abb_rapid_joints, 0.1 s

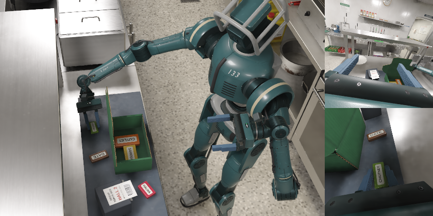R joints 58 36 -67 37 -55 71 -99, 587 -267 30, 15 76 -64, 98 -20 0, 34. L joints 23 49 37 142 -99 81 13, 378 289 478, 89 -44 -13, -45 -89 -3, 110. Torso joints 502. Base. Camera 989 914 1525, -37 -56 -74, -87 49 5
T_ROB_R: MoveAbsJ [57.7,36.3,-66.8,37.2,-54.6,71.0,-98.6], vmax, fine, tool0;
T_ROB_R: g_MoveTo 34.3;
T_ROB_L: MoveAbsJ [22.9,48.6,37.4,142.2,-99.0,81.3,12.6], vmax, fine, tool0;
T_ROB_L: g_MoveTo 110.0;
Set_torso [501.7];
Set_base [0.0,0.0,0.0];

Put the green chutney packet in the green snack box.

T_ROB_R: MoveAbsJ [57.8,36.4,-66.9,37.0,-54.6,71.2,-98.6], vmax, fine, tool0;
T_ROB_R: g_MoveTo 28.7;
T_ROB_L: MoveAbsJ [23.0,48.7,37.3,142.2,-99.0,81.2,12.7], vmax, fine, tool0;
Set_base [0.0,0.2,0.0];
